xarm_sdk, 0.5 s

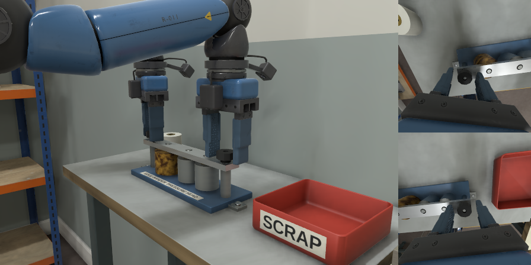R 455 -314 90, 0 0 -100, -5 -100 0, 52. L 480 -91 89, 0 0 -100, -43 -90 1, 52. Base. Camera 30 -657 239, 71 67 -21, 69 -73 -1
right.set_servo_cartesian([454.8, -314.3, 89.9, 179.9, 0.0, -2.7])
right.set_gripper_position(469)
left.set_servo_cartesian([480.1, -90.6, 88.8, 179.7, 0.1, -25.6])
left.set_gripper_position(472)
base.move(0.0, 0.0, 0.0)

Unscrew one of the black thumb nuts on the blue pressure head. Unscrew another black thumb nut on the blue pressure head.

right.set_servo_cartesian([455.1, -313.3, 89.5, 179.9, 0.0, -1.2])
right.set_gripper_position(108)
left.set_servo_cartesian([479.7, -91.4, 89.5, 180.0, 0.1, -23.8])
left.set_gripper_position(110)
base.move(0.0, 0.1, 0.0)
